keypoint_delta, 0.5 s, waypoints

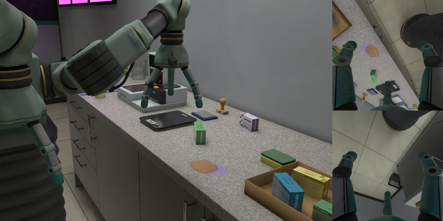R -253 265 508, 0 100 0, 86 0 51, 142, tips 0 -82 147, 71 41 147, -71 41 147. L 14 230 833, 0 100 0, -86 0 -51, 142, tips 0 82 147, 71 -41 147, -71 -41 147. Camera 1391, 0 30 95, 100 0 0

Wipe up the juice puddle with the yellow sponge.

R499500500 L539516510515502531493497473t500485500i486508500m515508500
